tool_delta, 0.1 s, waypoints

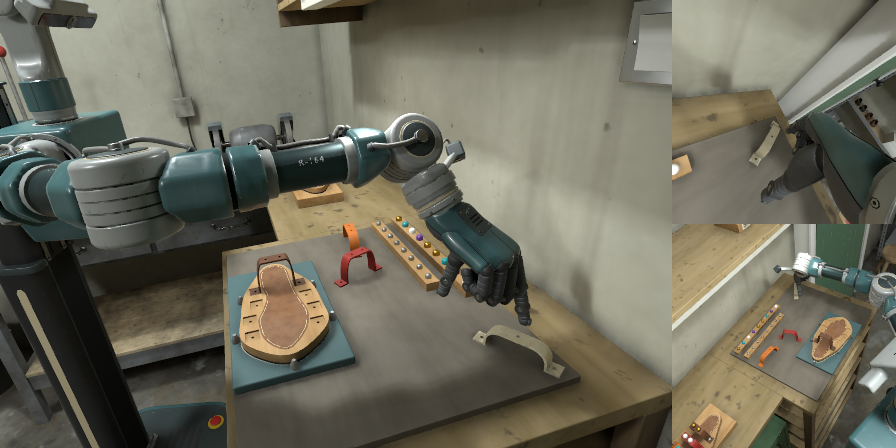R 165 328 441, 0 100 1, 76 1 -65, 65, tips 15 -8 124, 15 101 125, 6 43 74, -10 41 66, -22 39 60. Base. Camera 415, -3 41 91, 100 8 0

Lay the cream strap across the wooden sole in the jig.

R511538510499501506499t500500500i500500500m500500500r500500499l500500500 B500499500
